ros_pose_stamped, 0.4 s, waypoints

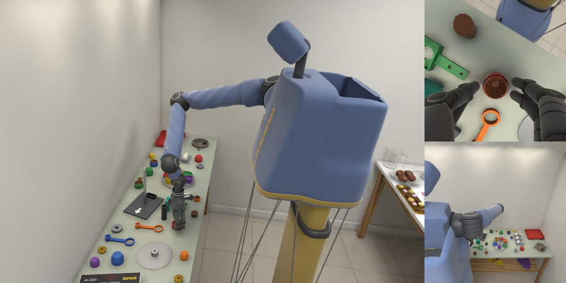R 513 -88 820, -1 -1 -100, -33 94 0, 64, tips 0 -44 177, 15 42 178, -15 43 179. Base. Camera 407 1218 1979, -3 -89 -46, -100 -1 8
pose: {position: {x: 0.5131, y: -0.0881, z: 0.8205}, orientation: {x: 0.167, y: -0.986, z: 0.003, w: 0.003}}
gripper: {position: 0.0636}
thumb: {thumb_x: 0.0000, thumb_y: -0.0436, thumb_z: 0.1769}
index: {index_x: 0.0152, index_y: 0.0423, index_z: 0.1785}
middle: {middle_x: -0.0152, middle_y: 0.0426, middle_z: 0.1785}
base: {forward: 0.0000, left: 0.0000, turn_left: 0.000}

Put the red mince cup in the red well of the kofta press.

pose: {position: {x: 0.5131, y: -0.0883, z: 0.8109}, orientation: {x: 0.167, y: -0.986, z: 0.000, w: 0.002}}
gripper: {position: 0.0641}
thumb: {thumb_x: 0.0000, thumb_y: -0.0439, thumb_z: 0.1769}
index: {index_x: 0.0152, index_y: 0.0426, index_z: 0.1785}
middle: {middle_x: -0.0152, middle_y: 0.0430, middle_z: 0.1786}
base: {forward: -0.0001, left: 0.0006, turn_left: 0.000}
